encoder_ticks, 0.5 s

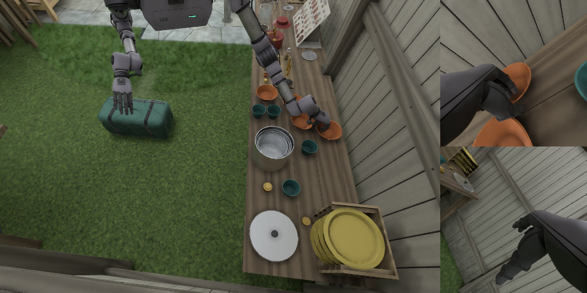R joints -55 14 138 -24 -18 16, 284 -303 1094, 52 -19 -83, 84 26 47, 96, tips 15 -12 123, 26 105 124, 5 106 125, -16 106 122, -40 102 103. L joints 14 30 38 -16 -40 83, 409 682 858, 2 8 -100, -25 -96 -8, 26, tips 15 -26 125, 22 -67 125, 5 -68 126, -11 -40 66, -27 -37 59. Torso joints 642. Base. Camera 1019 32 1867, -50 7 -86, 16 99 -2
1424,2211,3621,1773,1842,2232,96,15,-12,123,26,105,124,5,106,125,-16,106,122,-40,102,103,2207,2386,2485,1864,1588,2988,26,15,-26,125,22,-67,125,5,-68,126,-11,-40,66,-27,-37,59,642,0,0,2048

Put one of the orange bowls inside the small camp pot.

1423,2211,3621,1773,1842,2233,96,15,-12,123,26,105,124,5,106,125,-16,106,122,-40,102,103,2220,2382,2460,1851,1597,2992,17,15,-32,125,22,-63,126,5,-62,126,-11,-40,66,-27,-37,59,642,0,0,2048
